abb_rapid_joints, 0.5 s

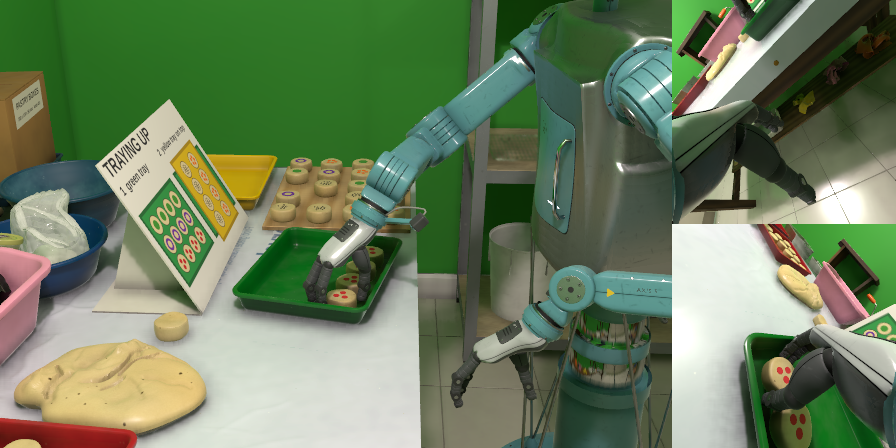R joints 59 -1 -72 78 20 -70 48, 511 108 803, 0 0 -100, 90 43 0, 58, tips 14 10 125, 21 83 125, 4 83 126. L joints -31 28 -14 129 -9 -52 36, 275 240 695, 0 0 -100, -100 0 0, 96, tips 15 12 123, 21 -106 124, 4 -106 125. Torso joints 277. Base. Camera 560 1309 1449, -3 -92 -39, -100 4 -1
T_ROB_R: MoveAbsJ [58.6,-1.3,-72.3,77.9,20.1,-70.0,47.9], vmax, fine, tool0;
T_ROB_R: g_MoveTo 58.2;
T_ROB_R: Set_thumb [14.5,9.9,124.7];
T_ROB_R: Set_index [21.0,82.9,125.5];
T_ROB_R: Set_middle [3.9,83.2,125.6];
T_ROB_L: MoveAbsJ [-30.5,28.0,-13.7,129.2,-8.9,-51.8,35.8], vmax, fine, tool0;
T_ROB_L: g_MoveTo 96.0;
T_ROB_L: Set_thumb [15.2,12.0,123.1];
T_ROB_L: Set_index [21.2,-105.6,124.2];
T_ROB_L: Set_middle [4.1,-106.2,125.3];
Set_torso [277.1];
Set_base [0.0,0.0,0.0];

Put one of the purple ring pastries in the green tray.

T_ROB_R: MoveAbsJ [59.8,-1.0,-71.2,80.5,21.1,-73.2,47.9], vmax, fine, tool0;
T_ROB_R: g_MoveTo 63.9;
T_ROB_R: Set_thumb [15.0,6.5,124.6];
T_ROB_R: Set_index [21.0,86.0,125.4];
T_ROB_R: Set_middle [4.0,86.3,125.5];
Set_base [0.2,0.0,0.0];
